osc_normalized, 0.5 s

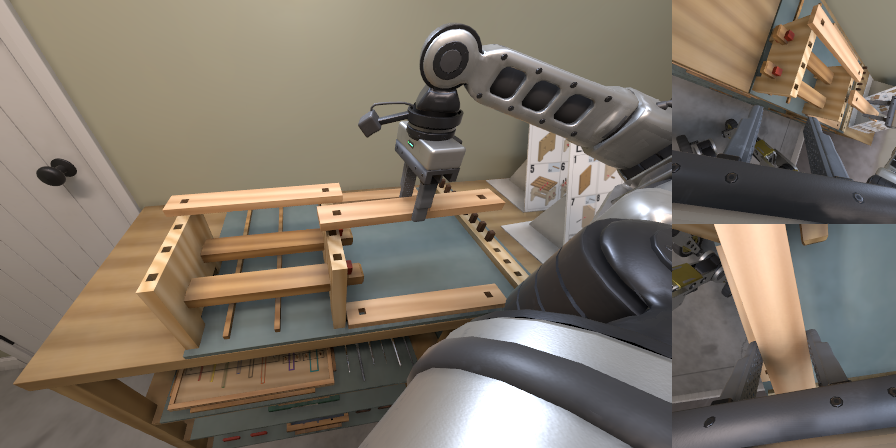R 277 -381 214, 0 0 -100, 86 -52 0, 46. L 436 162 326, 13 -68 -72, -33 -72 61, 44. Base. Camera 104 -56 461, 57 -51 -64, -66 -75 0

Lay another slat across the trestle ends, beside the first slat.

[0.423, 0.530, 0.088, -0.009, 0.009, -0.038, 0.39, 0.000, 0.000, 0.000, 0.000, 0.000, 0.000, 0.20, 0.000, 0.000, 0.000]
